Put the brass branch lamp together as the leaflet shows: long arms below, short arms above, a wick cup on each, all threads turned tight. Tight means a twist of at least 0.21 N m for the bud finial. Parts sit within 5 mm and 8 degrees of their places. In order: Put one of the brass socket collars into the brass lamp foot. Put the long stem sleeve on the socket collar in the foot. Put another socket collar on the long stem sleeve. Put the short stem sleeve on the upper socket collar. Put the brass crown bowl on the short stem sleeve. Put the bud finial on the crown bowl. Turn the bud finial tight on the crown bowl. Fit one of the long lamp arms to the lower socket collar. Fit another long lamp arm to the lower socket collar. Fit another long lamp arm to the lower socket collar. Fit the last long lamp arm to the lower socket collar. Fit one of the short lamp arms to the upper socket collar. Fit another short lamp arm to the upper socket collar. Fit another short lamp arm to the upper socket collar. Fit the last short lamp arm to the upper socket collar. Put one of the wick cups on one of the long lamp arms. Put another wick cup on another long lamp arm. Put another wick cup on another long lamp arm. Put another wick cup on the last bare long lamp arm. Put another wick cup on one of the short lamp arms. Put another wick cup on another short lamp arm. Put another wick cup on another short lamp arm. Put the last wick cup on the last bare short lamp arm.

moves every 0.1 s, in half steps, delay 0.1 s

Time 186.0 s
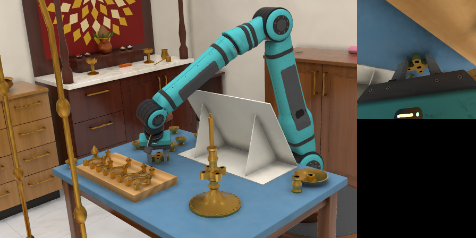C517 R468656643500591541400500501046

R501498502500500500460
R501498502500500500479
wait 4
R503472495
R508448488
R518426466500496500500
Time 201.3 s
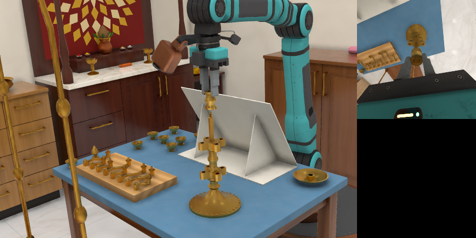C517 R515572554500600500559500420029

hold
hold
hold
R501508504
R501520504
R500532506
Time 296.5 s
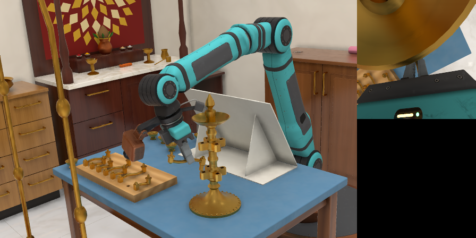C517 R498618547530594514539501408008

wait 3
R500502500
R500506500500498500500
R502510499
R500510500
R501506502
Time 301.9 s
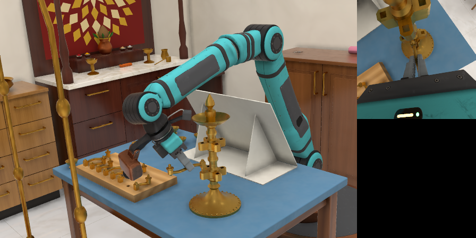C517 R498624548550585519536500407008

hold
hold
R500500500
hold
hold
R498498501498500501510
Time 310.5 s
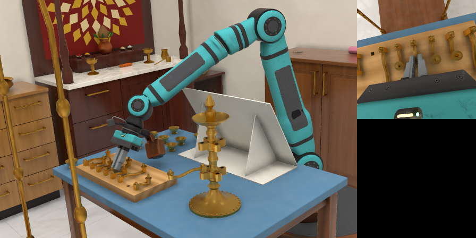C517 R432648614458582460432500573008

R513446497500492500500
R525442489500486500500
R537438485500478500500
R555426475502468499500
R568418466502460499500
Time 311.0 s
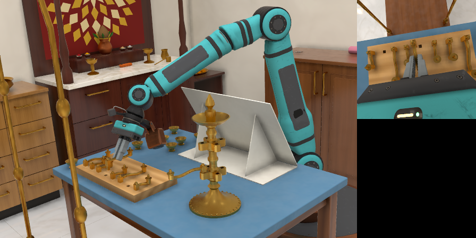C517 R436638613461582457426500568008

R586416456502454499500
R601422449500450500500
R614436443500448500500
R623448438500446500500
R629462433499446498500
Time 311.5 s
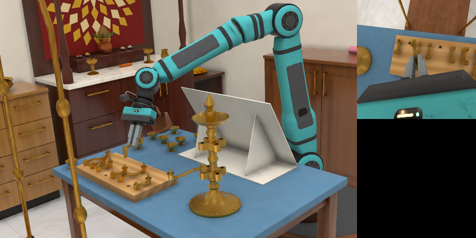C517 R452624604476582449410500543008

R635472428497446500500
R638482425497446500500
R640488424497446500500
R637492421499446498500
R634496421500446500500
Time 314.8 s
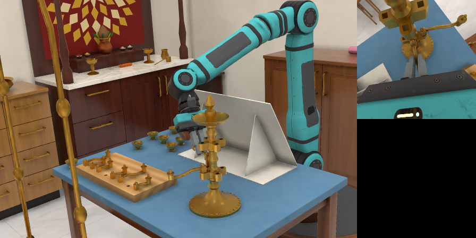C517 R508623571520582447407500464008

R503492500506500500500
R502484499508500501500
R502482499511500501500
R502486499511500501500
R501492502
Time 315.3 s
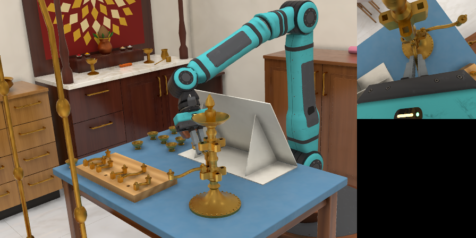C517 R508621570520584450407501465008

R501496502
hold
hold
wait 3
R503498500497498500500
R506500500495498497500
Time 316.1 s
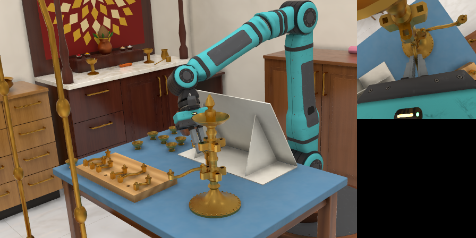C517 R508621570520586453406502465008

R504504502
R504508502
R501508502
R501508502
hold
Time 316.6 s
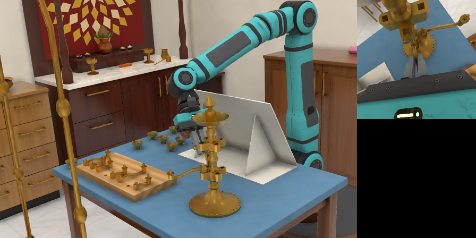C517 R508622570521585451407503464008

hold
hold
hold
R501506502
R501514502
R501518502
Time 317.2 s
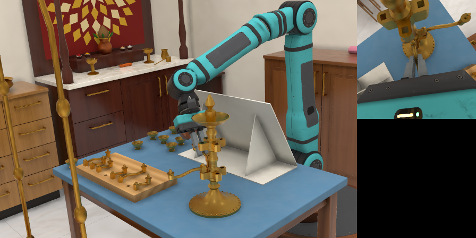C517 R508623570521585451407503464008

R501518502
hold
hold
R503500503
hold
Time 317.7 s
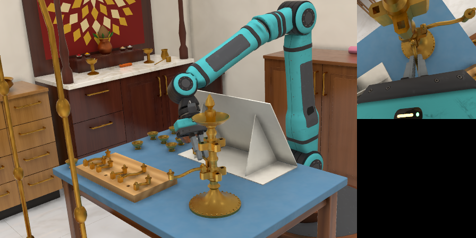C517 R508626570521585451407503464008

hold
R503498503500500500510
R503498503500500500508
hold
hold
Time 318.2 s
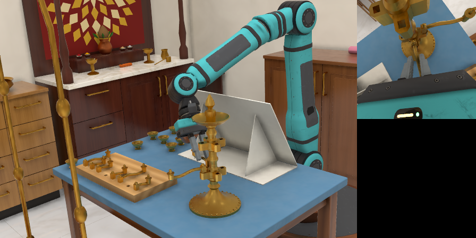C517 R509627570521585451407502464016

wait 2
R493476514500502500500
R484456524500506500500
R472446529499520498500
R465452524497532500506
R460464515496542498500
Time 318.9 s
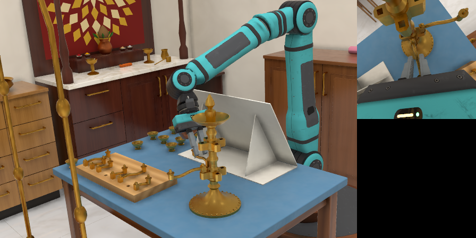C517 R507622573520584450406503467016

R457474511496548498500
R455480509496550498500
R452486509496552498500
R449494514494552500500
R446506522496552501500
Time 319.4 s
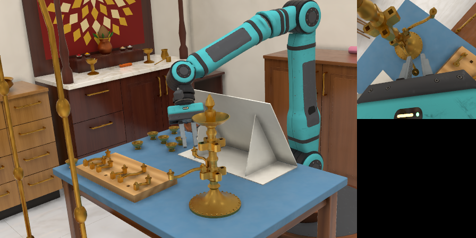C517 R499617575505583445400504496022

R436524536498552501500
R428540548500552503500
R414554559501552502500
R404560566501552504500
R392562570501552504500
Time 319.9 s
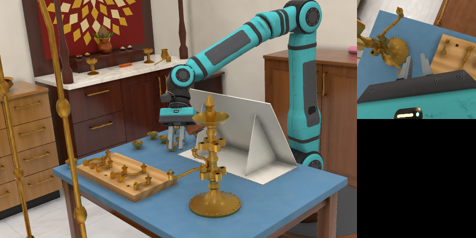C517 R486622581486582445404504529022

R389560573501552504500
R386558573501552504500
R388552571501552504500
R397546564501546504500
R412538554501540504500
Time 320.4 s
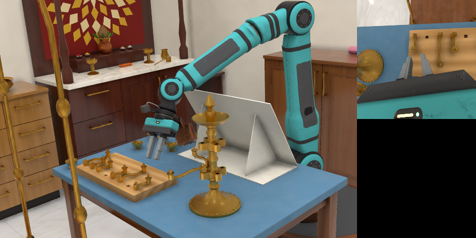C517 R465634595467582453420502559022

R433526541503530503500
R454518529501522502500
R473508518501512502500
hold
hold
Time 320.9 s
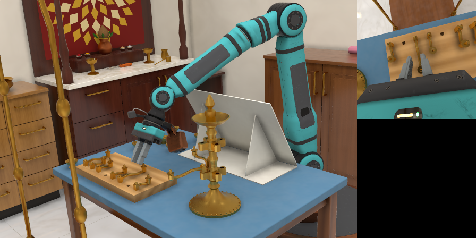C517 R452639602458582461433501574022

hold
hold
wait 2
R494516492
R484532484500498500500
R476544478
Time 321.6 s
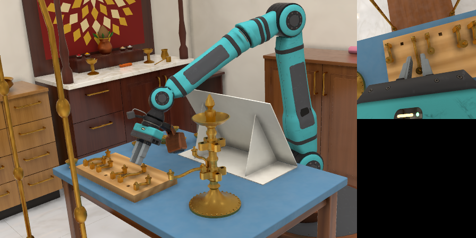C517 R452640603457582462433500575022

R476544478
R482536481
R488526486
R494514492
hold
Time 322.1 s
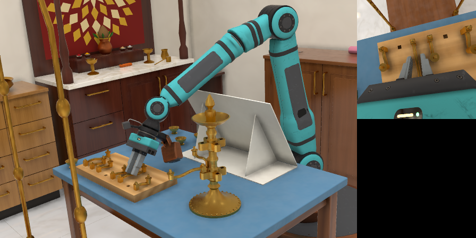C517 R447648599457582461433500574022

hold
hold
R501498502500500500478
hold
hold
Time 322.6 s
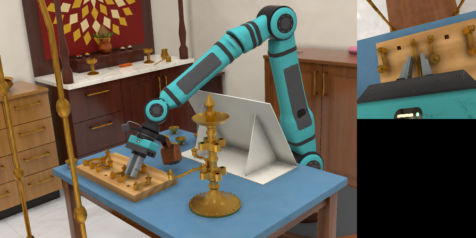C517 R447649598457582461433500574011

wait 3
R501480502
R501464502
R503452503500494500500
R504452507500488500500
R503458513500474500500
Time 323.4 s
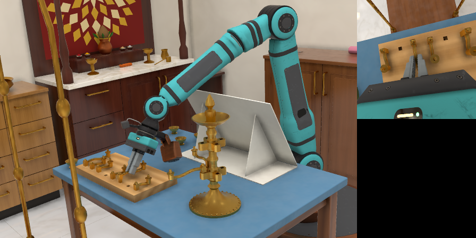C517 R447646598458582461433500574008

R504460517500462500500
R507462523502454499500
R508460525502448499500
R508462528502446499500
R508464528502444499500
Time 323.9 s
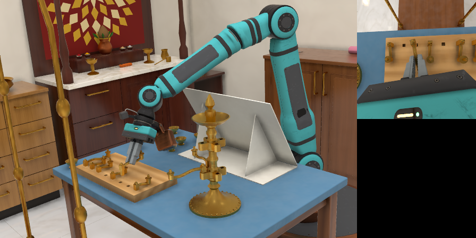C517 R448638602468582453418500557008

R506464529502444499500
R508464528502444499500
R508464528503444500500
R510464528503444500500
R512466529503444500500
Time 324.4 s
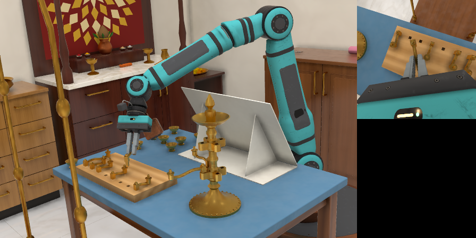C517 R449632607487583446403500523008

R513468528502444499500
R515470527500444500500
R515470527500444500500
R518470527501444502500
R519472526501444502500
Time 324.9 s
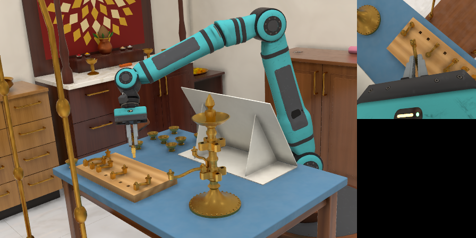C517 R451626612507584446401500486008

R522472523501444502500
R522474523500444500500
R524474522500444500500
R525476523500444500500
R527476522500444500500
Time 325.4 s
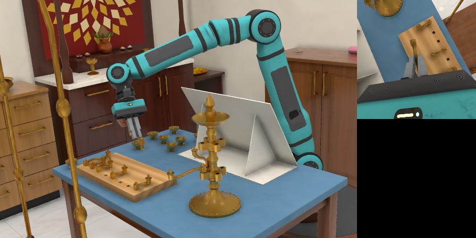C517 R455622617525585453413499451008

R528476521500444500500
R528476521500444500500
R530478520500444500500
R530480520500444500500
R531480518500446500500
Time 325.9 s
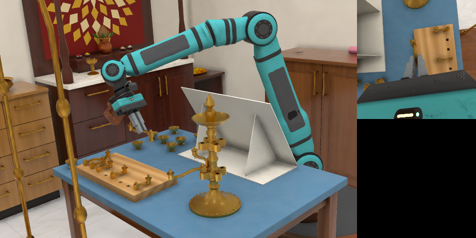C517 R460618621540585465436499423008

R531482518499446498500
R532482520499444498500
R534484518499444498500
R534484516499444498500
R536484514499444498500
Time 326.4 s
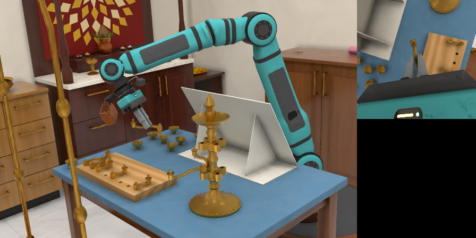C517 R465615624550584481468498405008

R534484516499444498500
R537486516499444498500
R536486514499444498500
R537486513502444499500
R537486513502444499500
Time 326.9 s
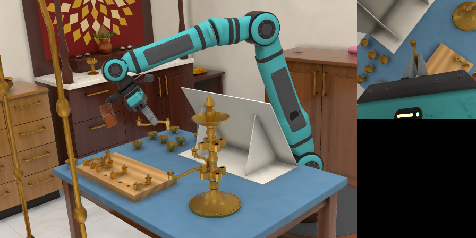C517 R471613627554584498500497400008

R539488512500444497500
R539490512500444497500
R540490511500446497500
R540490511500446497500
R542490509500446497500
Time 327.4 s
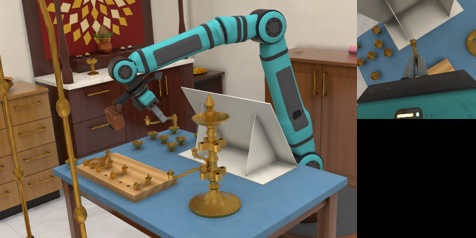C517 R479611629552583520540497408008

R541492508500444497500
R539492506500444497500
R539492506500446497500
R529494504500460497500
hold
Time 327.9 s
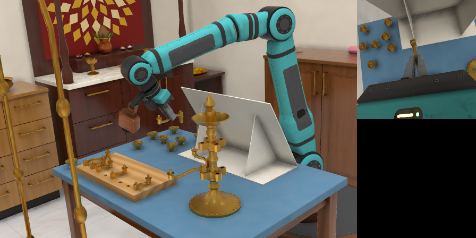C517 R486610630543582537570496429008

hold
R501496502500498500500
R501496502
hold
R504496502500498500500
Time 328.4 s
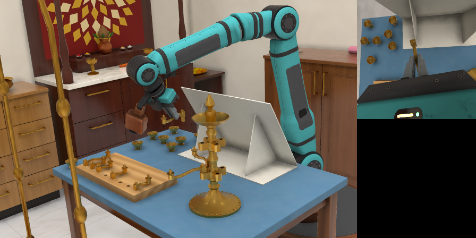C517 R488610631539582542577496436008

R514496501500484500500
R524496501502468499500
R534496497502454499500
R536496496502448499500
R536496493502444499500
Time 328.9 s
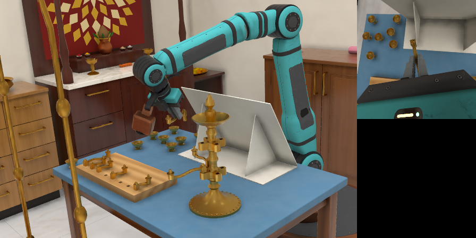C517 R491610630533581548586496449008

R538496492502444499500
R537496487502444499500
R537498485500446500500
R534498482500446500500
R533500480500446500500
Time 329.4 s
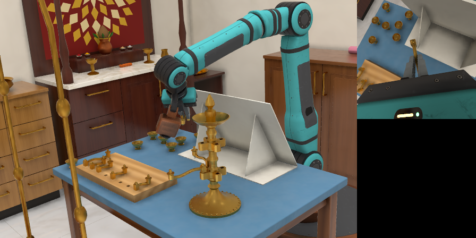C517 R498610628514581558598495483008

R533498477500444500500
R533500474500444500500
R532500470500444500500
R533502467501444502500
R533502464501444502500
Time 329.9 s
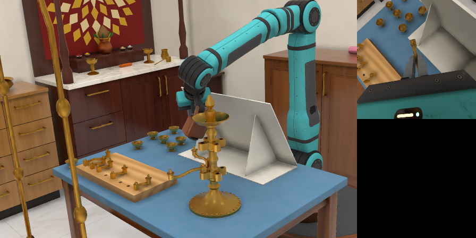C517 R504610623492580559598495519008

R533504462500444500500
R532504457498444501500
R532504454498444501500
R530504451498444501500
R530506449498444501500
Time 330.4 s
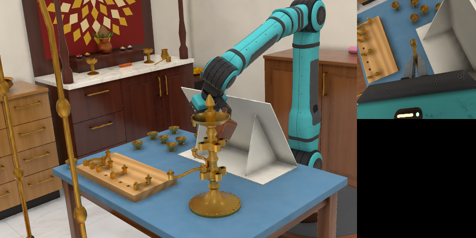C517 R510611615471580553584496554008

R530506446497444500500
R532508442497446500500
R532506439497446500500
R532508436497444500500
R531508435499444498500
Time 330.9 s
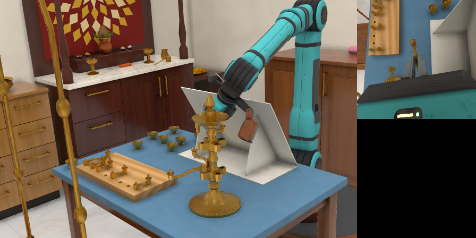C517 R515613604454580538560496580008

R531508432497444500500
R532510429497444500500
R532512423496444498500
R532512420496444498500
R531512416497444497500
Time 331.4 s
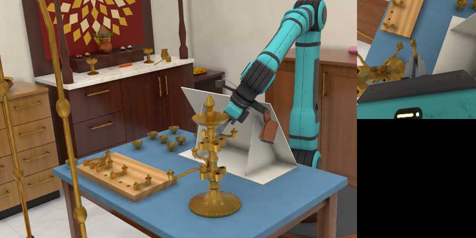C517 R521615590444581518527497596008

R533512415497444497500
R533514412497444497500
R532516410496444498500
R532516410496446498500
R528514419497452497500
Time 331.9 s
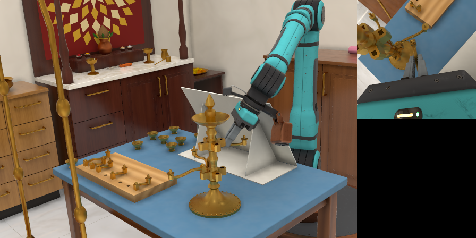C517 R526618574443582496491498600008

R524510430497458497500
R519508445497468497500
R515504459497476497500
R511502475499484498500
hold
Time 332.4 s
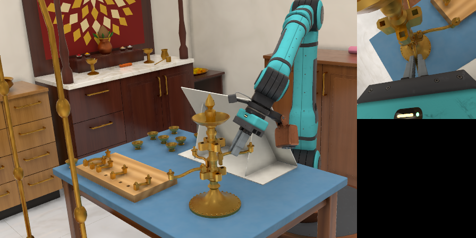C517 R530621561447583482467500594008

hold
hold
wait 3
R504502502
R506506500498498501500
R506510500
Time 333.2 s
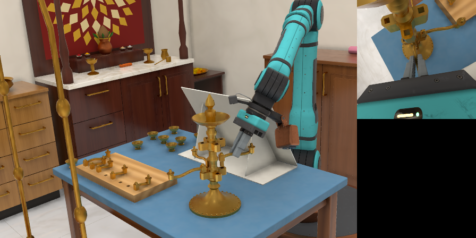C517 R531621560448583480464500593008

R504510502
R503506503500500500500
hold
hold
hold
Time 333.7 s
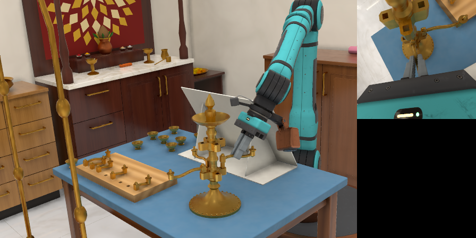C517 R531623560447582479464500593008

R503498503
R504494505
R504492505
hold
hold
hold
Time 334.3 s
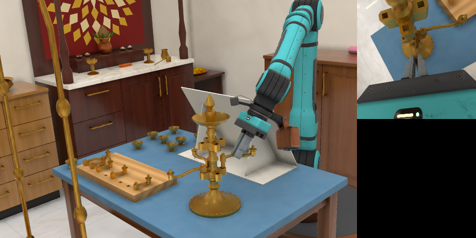C517 R532622561448583480464500593008

hold
R500500503
R498502501
R498506501
R500506500
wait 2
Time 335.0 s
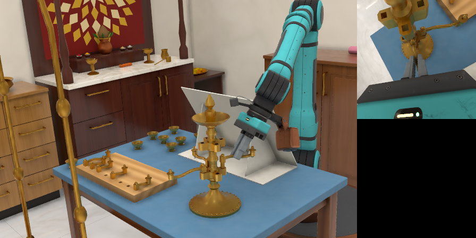C517 R531623560447583480464500593008

hold
hold
R503506503
R503514503
R503520503
R503520503
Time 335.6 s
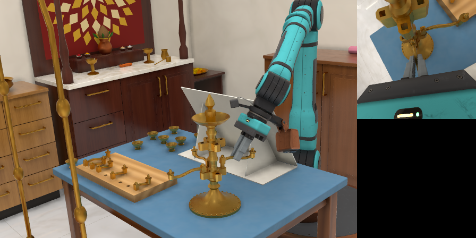C517 R531624560447582479464500593008

hold
hold
hold
R504502502502500496500
R504500502502500493500
